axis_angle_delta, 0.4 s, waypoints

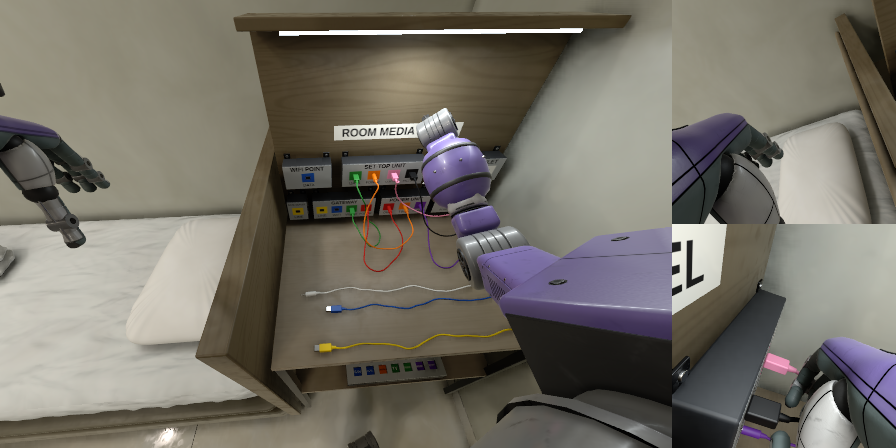R 470 -589 990, 21 -18 -96, -49 -87 6, 14, tips 17 26 107, 18 67 108, 6 44 72, -10 40 66. L 468 152 1187, 0 0 -100, -100 0 0, 96, tips 15 12 123, 21 -106 124, 4 -106 125, -13 -107 122. Base. Head -27 46. Camera 130 -36 1376, 62 -31 -72, -45 -89 0

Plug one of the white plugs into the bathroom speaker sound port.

right position: 0.0 0.0 0.1; gripper: 1.2; thumb: 0.0 0.1 -0.1; index: 0.0 -0.1 0.0; middle: 0.0 -0.1 0.2; ring: 0.0 0.0 0.0
left position: 0.0 0.0 0.0
